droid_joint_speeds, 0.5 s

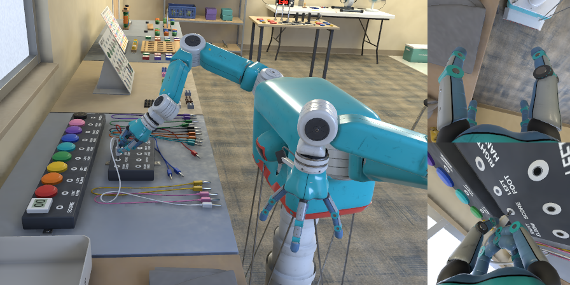R joints 100 64 -108 116 41 -60 1, 568 -260 864, 71 -9 -70, -3 99 -16, 7, tips 0 -8 126, -12 0 96, 0 13 122, 17 0 76. L joints 94 129 -68 131 -59 100 -94, 234 458 1025, 0 0 -100, -50 -87 0, 126, tips 0 73 123, 73 0 123, 0 -73 123, -73 0 123. Torso joints 341. Base. Camera 577 1105 1506, -22 -89 -41, -98 21 6

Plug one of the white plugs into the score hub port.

[-0.07, -0.04, 0.00, -0.04, -0.07, 0.01, 0.04, 1.00, 0.000, 0.000, 0.000, 0.000, 0.000, 0.000, 0.000, 0.000, 0.000, 0.000, 0.000, 0.000, 0.00, -0.01, 0.00, 0.00, 0.00, 0.00, 0.00, 0.00, 0.000, 0.000, 0.000, 0.000, 0.000, 0.000, 0.000, 0.000, 0.000, 0.000, 0.000, 0.000, 0.000, 0.000, 0.000, 0.000]
